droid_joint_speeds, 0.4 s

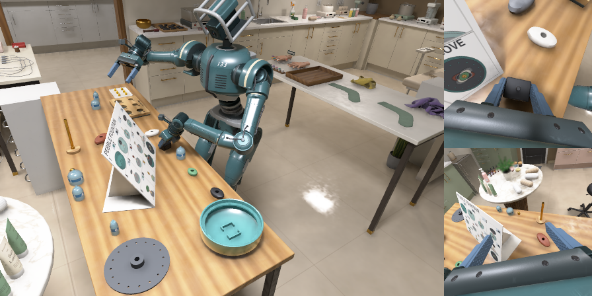R joints 64 69 -36 133 -117 81 46, 470 -258 339, 79 14 -59, 17 -98 0, 110. L joints 46 22 -70 105 -120 65 -15, 380 -71 31, 4 -58 -81, -100 -7 0, 49. Torso joints 405. Base. Camera 1128 948 820, -64 -54 -55, -67 74 5

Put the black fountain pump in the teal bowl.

[0.00, 0.00, 0.00, 0.00, 0.00, 0.00, 0.00, 0.00, 0.19, 0.15, 0.20, 0.30, 0.17, 0.26, 0.25, 0.64, 0.000, 0.000, 0.000, 0.000]
